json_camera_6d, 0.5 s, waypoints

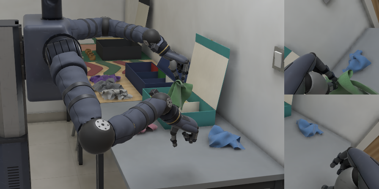R 145 167 1539, -3 83 55, 94 -16 30, 29, tips 15 16 125, 15 77 126, 6 43 74, -10 40 66, -21 39 59. L 167 -61 1852, 14 95 29, -98 10 15, 0, tips 13 -38 125, 18 -50 125, 6 -45 63, -10 -43 56, -22 -42 51. Base. Camera 1556, 2 -95 -31
{"right": {"position": [0.145, 0.167, 1.539], "rotation": [-0.342, -0.529, 0.777, 0.939, -0.162, 0.303], "gripper": 0.029, "thumb": [0.015, 0.016, 0.125], "index": [0.015, 0.077, 0.126], "middle": [0.006, 0.043, 0.074], "ring": [-0.010, 0.040, 0.066], "little": [-0.021, 0.039, 0.059]}, "left": {"position": [0.167, -0.061, 1.852], "rotation": [-0.110, 0.306, -0.946, -0.984, 0.104, 0.148], "gripper": 0.000, "thumb": [0.013, -0.038, 0.125], "index": [0.018, -0.050, 0.125], "middle": [0.006, -0.045, 0.063], "ring": [-0.010, -0.043, 0.056], "little": [-0.022, -0.042, 0.051]}, "base": [0.000, 0.000, 0.000]}

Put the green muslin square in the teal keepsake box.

{"right": {"position": [0.145, 0.167, 1.539], "rotation": [-0.342, -0.529, 0.777, 0.939, -0.162, 0.303], "gripper": 0.028, "thumb": [0.015, 0.016, 0.125], "index": [0.015, 0.076, 0.126], "middle": [0.007, 0.043, 0.074], "ring": [-0.010, 0.040, 0.066], "little": [-0.022, 0.039, 0.059]}, "left": {"position": [0.170, -0.065, 1.864], "rotation": [-0.006, 0.306, -0.952, -0.988, 0.144, 0.052], "gripper": 0.000, "thumb": [0.017, -0.055, 0.119], "index": [0.020, -0.034, 0.118], "middle": [0.006, -0.044, 0.063], "ring": [-0.011, -0.043, 0.056], "little": [-0.021, -0.041, 0.051]}, "base": [0.000, 0.000, 0.000]}
